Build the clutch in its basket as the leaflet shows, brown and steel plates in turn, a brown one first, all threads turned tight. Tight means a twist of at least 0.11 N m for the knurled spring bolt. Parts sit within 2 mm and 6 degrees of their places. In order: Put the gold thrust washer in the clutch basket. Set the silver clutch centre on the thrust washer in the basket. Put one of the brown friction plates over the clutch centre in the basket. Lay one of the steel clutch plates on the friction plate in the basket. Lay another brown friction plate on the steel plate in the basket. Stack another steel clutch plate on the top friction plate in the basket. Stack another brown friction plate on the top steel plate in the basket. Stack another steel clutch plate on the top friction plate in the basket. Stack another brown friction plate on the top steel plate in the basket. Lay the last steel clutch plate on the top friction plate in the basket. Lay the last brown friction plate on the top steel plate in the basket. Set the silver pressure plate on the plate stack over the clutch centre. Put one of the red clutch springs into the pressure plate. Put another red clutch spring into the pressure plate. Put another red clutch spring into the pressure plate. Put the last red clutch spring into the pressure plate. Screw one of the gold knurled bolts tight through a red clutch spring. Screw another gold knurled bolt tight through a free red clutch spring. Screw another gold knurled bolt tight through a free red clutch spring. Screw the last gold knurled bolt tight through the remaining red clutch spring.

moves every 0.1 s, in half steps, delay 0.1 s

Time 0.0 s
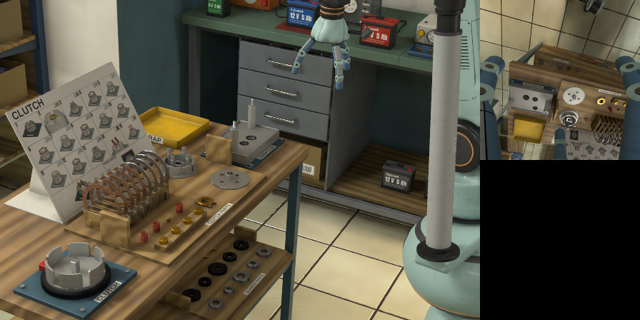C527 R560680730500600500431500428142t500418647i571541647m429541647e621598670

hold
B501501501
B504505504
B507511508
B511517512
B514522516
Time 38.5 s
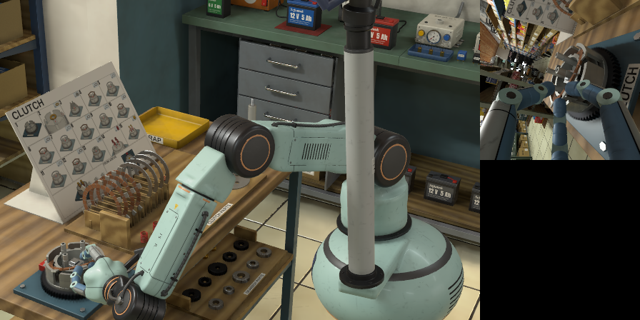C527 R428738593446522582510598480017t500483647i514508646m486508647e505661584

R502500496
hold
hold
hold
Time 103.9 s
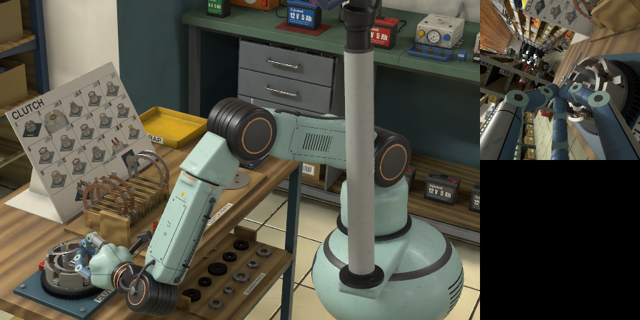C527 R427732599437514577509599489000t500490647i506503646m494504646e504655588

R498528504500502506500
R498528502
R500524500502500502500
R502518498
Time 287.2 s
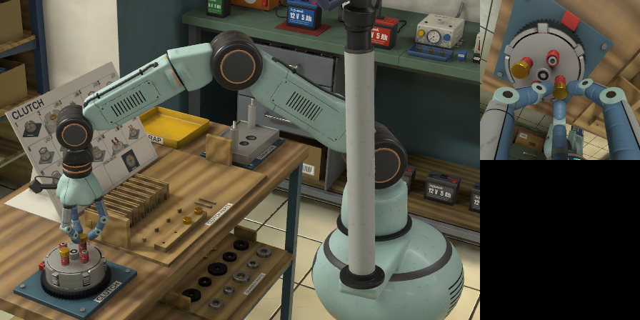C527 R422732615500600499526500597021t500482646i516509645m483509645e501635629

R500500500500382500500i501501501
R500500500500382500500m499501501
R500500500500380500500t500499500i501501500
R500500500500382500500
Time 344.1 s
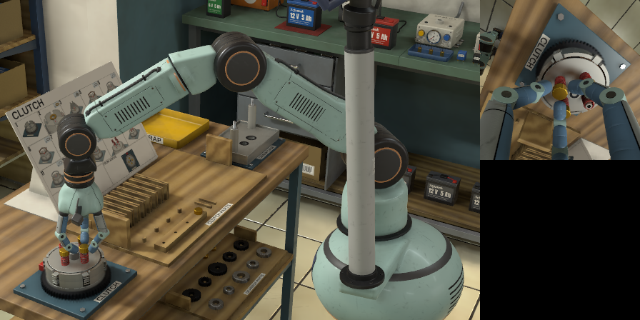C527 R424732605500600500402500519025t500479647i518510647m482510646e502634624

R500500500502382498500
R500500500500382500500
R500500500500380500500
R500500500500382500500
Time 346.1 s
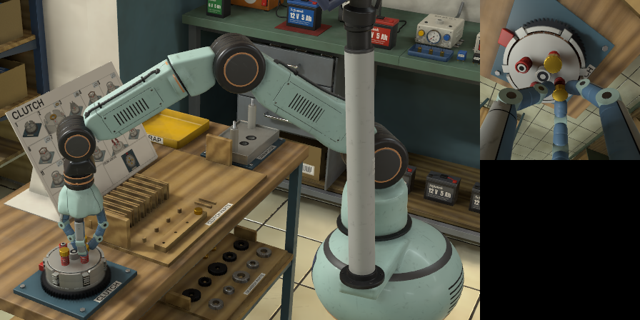C527 R424733605500600500578500437016t500484647i515507647m487509646e502635624

R500500500500620500500i482492490
R498500498500620500500
R498500498500618500500
R500500500500618500500
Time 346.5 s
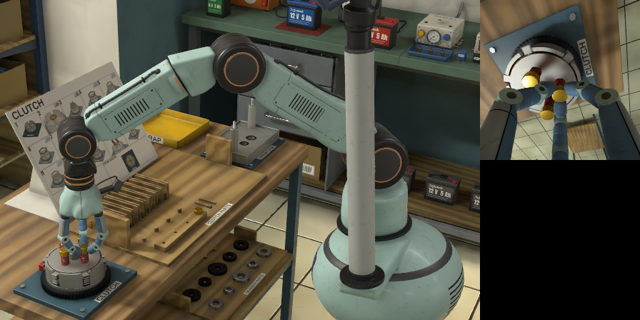C527 R424734605500600501498501400015t500484646i514507646m486508646e502635624

R498500500500618500500
R498500500500620502500
R500500500500620502500
R500500500498620502500
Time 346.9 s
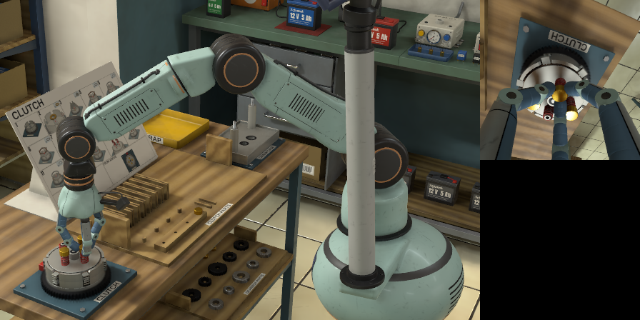C527 R424734605500600501421500438015t500484646i513507646m486508646e502635624

R498500500498620500500
R500500500500618500500
R500500500500618500500
R500500500500618502500
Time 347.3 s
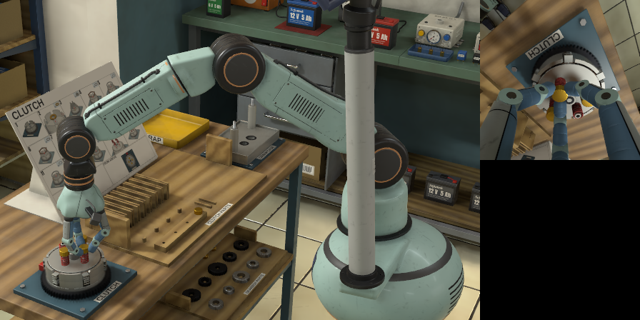C527 R424734605500600500403500523015t500485646i513507646m486508646e501635624

R500500500500618502500i483493491m514489491
R500500500500618500500
R500500500500620500500
R500500500500618500500
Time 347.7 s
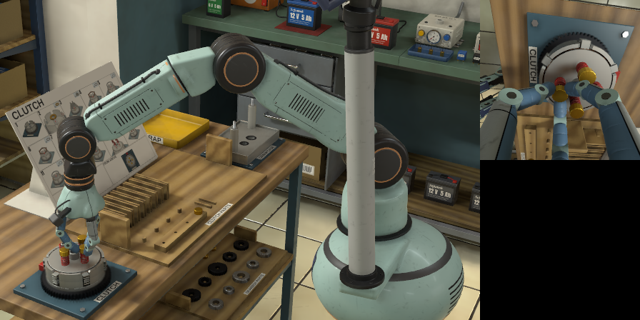C527 R424734605500600500457500590015t500485646i513508646m486508646e501635624

R500500500500618502500
R500500500500620502500
R500500500500612500500t500510496i488494494m511491494
R500500500500570500500t500503498i496498498m504497498
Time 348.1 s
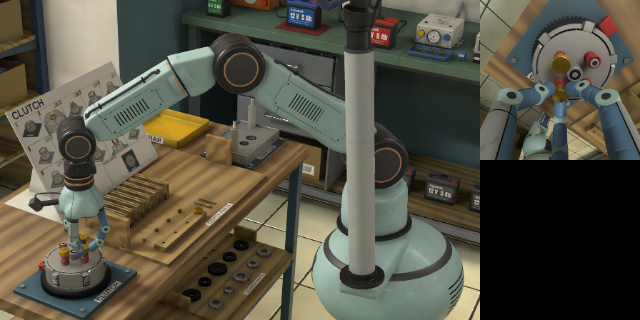C527 R424734605500600500542500591015t500485646i513508646m486508646e501635624

R500500500500520500500t500499500i501501500m499501500
R500496498500456500500t500497500i503502500m497501500
R500492500500408500500t500496500i503502500m497502500
R500492500500384500500
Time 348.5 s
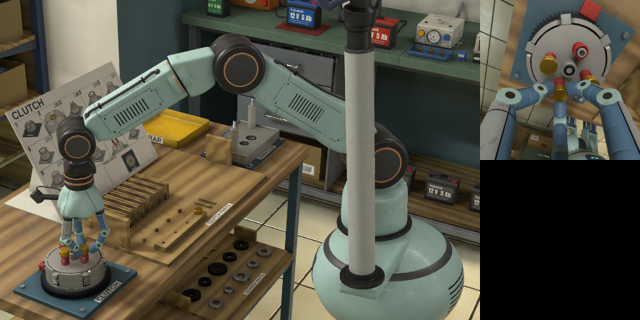C527 R424733605500600500539500592021t500482647i515510647m484509646e502635624

R500496500500382500500i502501500m499501500
R500500500500382500500
R500500500500380500500i501500500
R500500500500378498500
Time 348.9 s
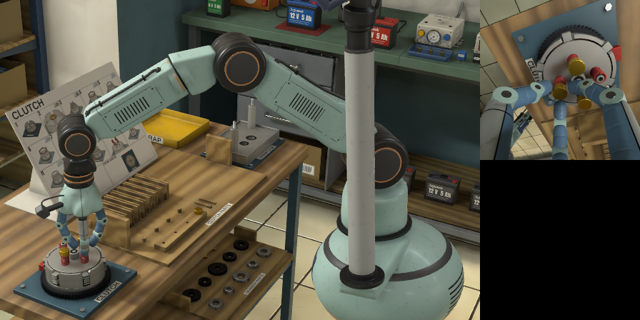C527 R424732605500600500453500588025t500480647i517511647m482510646e502634624

R500500500500382498500
R500500500500382500500
R500500500500382500500
R500500500500382500500
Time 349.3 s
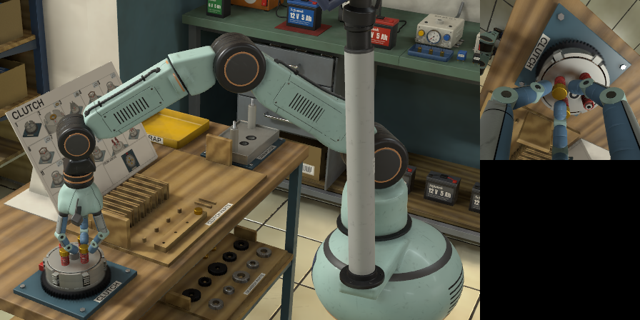C527 R424732605500600500402500519025t500480647i518510647m482510646e502635624

R500500500500382500500
R500500500502382500500
R500500500502380500500
R500500500500382498500
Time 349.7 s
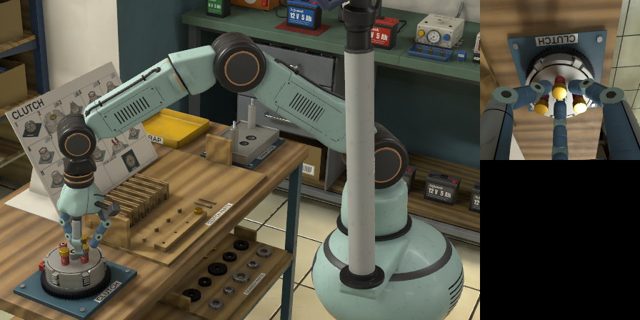C527 R424732605500600500424500435025t500480647i518510647m482510646e502634624

R500500500500382498500
R500500500500382500500
R500500500500380500500
R500500500500382500500
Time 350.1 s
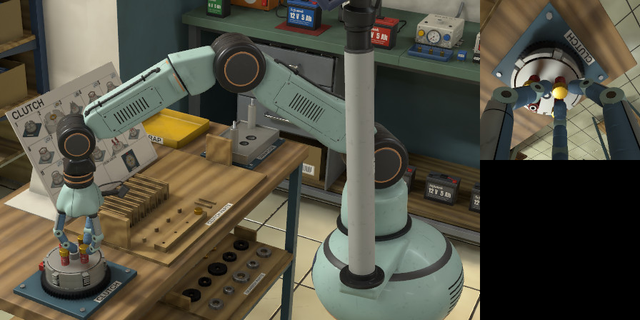C527 R424732605500600500503500400025t500480647i518510647m482510646e502635624

R500500500500380500500
R500500500500380500500
R500500500502380500500
R500504500502380500500
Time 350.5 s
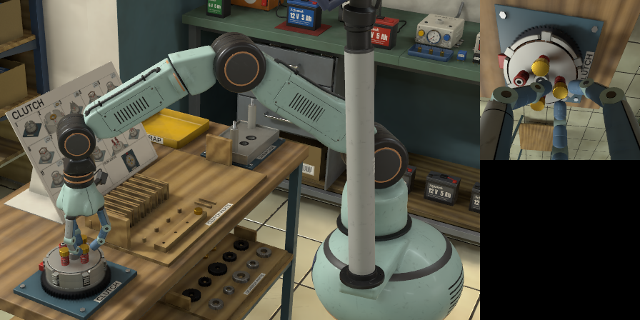C527 R424732605500600500580500440025t500480647i518510647m482510646e502635624

R502508500500390500500t500505500i495497500m504498500
R500506500500430500500
R500502500500472500500t500505500i495497500m504497500
R500500500t500500499i499499500m504497500
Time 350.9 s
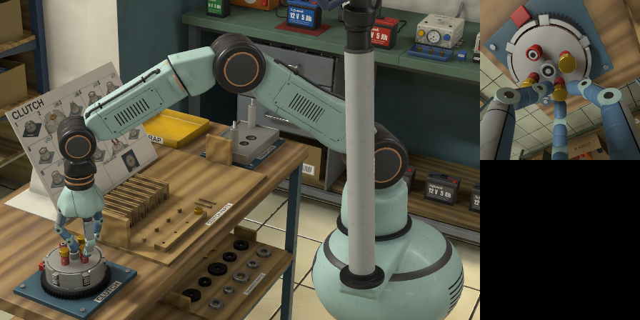C527 R424733605500600500600500500019t500483647i515509647m485509647e502635624

Rt500504498i495496497m504498498
R500500500500500500500t500509496i489493493m510495494
Rt500510496i487492493m511494494
R500500500500508500500t500511495i486491492m513493493
R500500500500550500500t500516492i479488487m520489488
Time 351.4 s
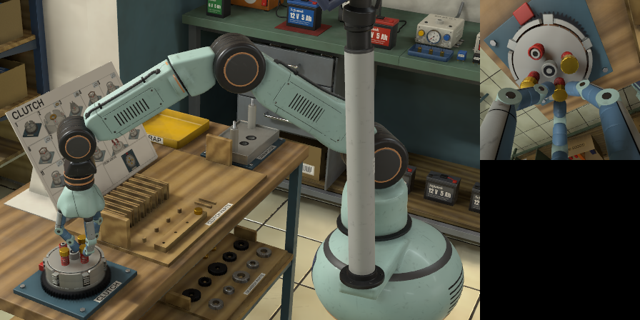C527 R424734605500600500600500500016t500484646i514508647m486508646e502635624

R500500500500594500500t500517491i479487486m520489487
R500500500500614500500t500518491i477487485m521488486
R500500500500618500500t500520489i474486482m524486483
R500500500500618502500t500522487i472484479m526485480
